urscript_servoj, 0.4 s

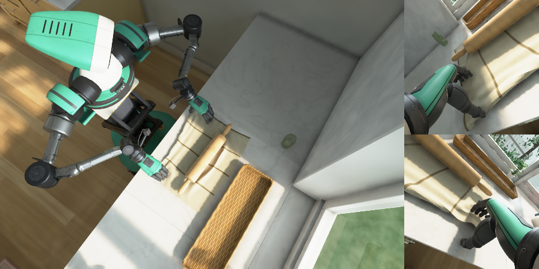R joints 99 70 -95 131 -127 70 -112, 470 -199 929, 1 0 -100, 100 0 1, 76, tips 15 1 124, 21 92 125, 4 93 125, -12 92 121, -27 90 109. L joints 91 56 -87 126 48 -77 75, 487 134 929, 3 -1 -100, -100 -1 -3, 93, tips 16 11 123, 21 -95 126, 4 -98 125, -13 -94 121, -28 -95 107. Torso joints 228. Base. Camera 815 -299 2082, -22 29 -93, 83 55 -2
servoj([1.7224, 1.2246, -1.6542, 2.2856, -2.2251, 1.2196, -1.9464]) # right
rq_move(53) # right
set_thumb([0.015, 0.001, 0.124]) # right
set_index([0.021, 0.092, 0.125]) # right
set_middle([0.004, 0.093, 0.125]) # right
set_ring([-0.012, 0.092, 0.121]) # right
set_little([-0.027, 0.090, 0.109]) # right
servoj([1.5887, 0.9835, -1.5156, 2.2023, 0.8456, -1.3492, 1.3057]) # left
rq_move(9) # left
set_thumb([0.016, 0.011, 0.123]) # left
set_index([0.021, -0.095, 0.126]) # left
set_middle([0.004, -0.098, 0.125]) # left
set_ring([-0.013, -0.094, 0.121]) # left
set_little([-0.028, -0.095, 0.107]) # left
set_torso([0.228])
set_base([0.000, 0.000, 0.0000])

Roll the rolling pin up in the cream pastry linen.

servoj([1.7203, 1.2206, -1.6562, 2.2798, -2.2252, 1.2182, -1.9475]) # right
rq_move(57) # right
set_thumb([0.015, 0.001, 0.125]) # right
set_index([0.021, 0.091, 0.125]) # right
set_middle([0.004, 0.091, 0.125]) # right
set_little([-0.027, 0.093, 0.108]) # right
servoj([1.5859, 0.9815, -1.5181, 2.1956, 0.8436, -1.3446, 1.3037]) # left
rq_move(101) # left
set_thumb([0.015, -0.016, 0.126]) # left
set_index([0.021, -0.085, 0.126]) # left
set_middle([0.004, -0.091, 0.126]) # left
set_ring([-0.013, -0.089, 0.121]) # left
set_little([-0.028, -0.091, 0.109]) # left
set_base([0.000, 0.000, -0.0001])
